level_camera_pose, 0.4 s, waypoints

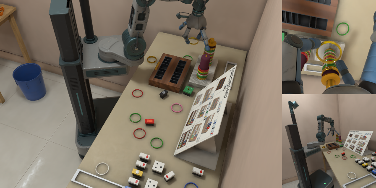R 289 931 1260, 0 100 1, 83 0 55, 55, tips 0 -37 157, 114 0 146, 0 37 157, -114 0 147. Base. Camera 1134, 0 74 67, 100 0 0
R572733565500600501583500555055t500500500i500500500m500500500r500500500 B500500500

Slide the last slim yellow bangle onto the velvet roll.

R585728536500600500584500555040t500502499m500496499r500500499
